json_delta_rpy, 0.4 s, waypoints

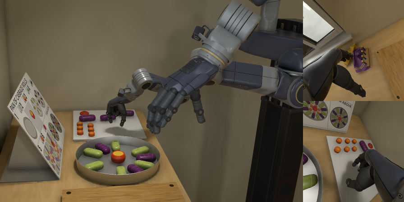R 439 -378 72, 0 0 -100, 54 -84 0, 25, tips 14 19 124, 15 75 126, 7 43 74, -10 40 66, -22 39 59. L 580 379 387, 0 0 -100, -100 0 0, 96, tips 15 12 123, 21 -106 124, 4 -106 125, -13 -107 122, -28 -104 102. Base. Camera 945 1009 675, -41 -85 -32, -91 42 5

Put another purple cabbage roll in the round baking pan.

{"right": {"position": {"x": -18.5, "y": -150.5, "z": -8.2}, "rotation": {"roll": -0.4, "pitch": 0.0, "yaw": -29.0}, "thumb": {"thumb_x": 0.1, "thumb_y": 0.4, "thumb_z": 0.0}, "index": {"index_x": -0.1, "index_y": -0.2, "index_z": 0.0}, "middle": {"middle_x": -0.8, "middle_y": -0.2, "middle_z": 0.1}, "ring": {"ring_x": -0.1, "ring_y": -0.2, "ring_z": 0.2}, "little": {"little_x": 0.7, "little_y": 0.5, "little_z": 0.1}}, "left": {"position": {"x": 0.0, "y": -0.2, "z": 0.0}}}
